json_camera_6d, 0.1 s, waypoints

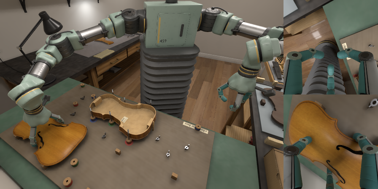R -453 157 645, -25 67 70, 84 51 -19, 127, tips 0 -64 149, 66 33 148, -67 34 148. L 385 42 602, 0 79 62, -37 58 -73, 38, tips 0 27 133, 24 -13 132, -23 -13 133. Base. Camera 1392, 0 -78 -62
{"right": {"position": [-0.453, 0.157, 0.645], "rotation": [0.483, -0.545, 0.686, 0.840, 0.510, -0.187], "gripper": 0.127, "thumb": [0.000, -0.064, 0.149], "index": [0.066, 0.033, 0.148], "middle": [-0.067, 0.034, 0.148]}, "left": {"position": [0.385, 0.042, 0.602], "rotation": [0.929, 0.226, -0.292, -0.369, 0.577, -0.729], "gripper": 0.038, "thumb": [0.000, 0.027, 0.133], "index": [0.024, -0.013, 0.132], "middle": [-0.023, -0.013, 0.133]}, "base": [0.000, 0.000, 0.000]}

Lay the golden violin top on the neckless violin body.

{"right": {"position": [-0.453, 0.141, 0.632], "rotation": [0.475, -0.545, 0.691, 0.844, 0.503, -0.184], "gripper": 0.111, "thumb": [0.000, -0.063, 0.149], "index": [0.052, 0.031, 0.151], "middle": [-0.053, 0.031, 0.151]}, "left": {"position": [0.385, 0.043, 0.602], "rotation": [0.935, 0.216, -0.283, -0.356, 0.577, -0.735], "gripper": 0.037, "thumb": [0.000, 0.027, 0.133], "index": [0.024, -0.013, 0.132], "middle": [-0.024, -0.013, 0.133]}, "base": [0.000, 0.000, 0.000]}
